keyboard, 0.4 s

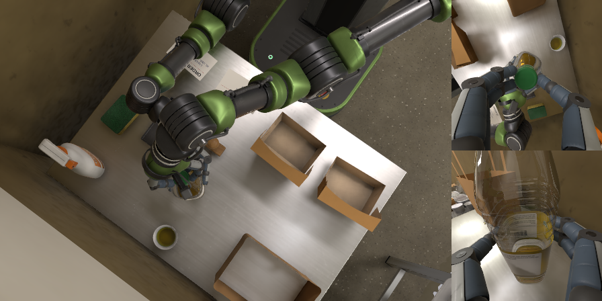R -100 1133 70, 15 23 -96, -99 0 -15, 65, tips 0 -44 145, 12 39 146, -12 39 146. L -100 978 70, 13 97 -19, -88 2 -47, 29, tips 0 24 145, 12 -23 146, -12 -22 146. Camera 1258, 0 99 13, 100 0 0

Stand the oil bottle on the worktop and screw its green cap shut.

R> x15 L> d1 w1 e26 x17 thumb 0 -23 -13 index 0 19 -9 middle 0 18 -9
